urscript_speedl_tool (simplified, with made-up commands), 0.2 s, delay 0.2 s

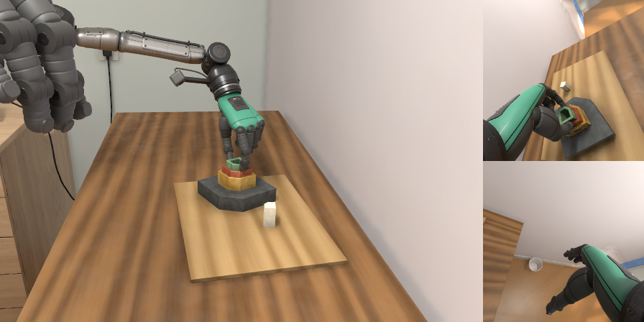R -155 71 263, 0 100 0, 95 0 -30, 96, tips 15 -12 123, 21 106 124, 4 106 125, -13 107 122, -28 104 102. L -1 357 823, 2 100 -3, -57 3 82, 19, tips 15 -23 124, 16 -71 125, 6 -45 63, -10 -43 56, -22 -41 51. Base. Camera 1252, 1 40 92, 100 -3 0

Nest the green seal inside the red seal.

right: speedl(in_tool([0.000, 0.000, 0.000, 0.00, 0.00, 0.00]), a=5)
right: rq_move(0)
right: set_thumb([0.000, 0.000, 0.000])
right: set_index([0.000, 0.000, 0.000])
right: set_middle([0.000, 0.000, 0.000])
right: set_ring([0.000, 0.000, 0.000])
right: set_little([0.000, 0.000, 0.000])
left: speedl(in_tool([-0.001, -0.001, -0.018, 0.00, 0.00, 0.00]), a=5)
left: rq_move(181)
left: set_thumb([0.000, -0.008, 0.000])
left: set_index([-0.005, -0.007, 0.000])
left: set_middle([0.000, 0.000, 0.015])
left: set_ring([0.000, 0.002, 0.018])
left: set_little([0.000, 0.006, 0.021])
set_base([0.000, 0.000, 0.00])
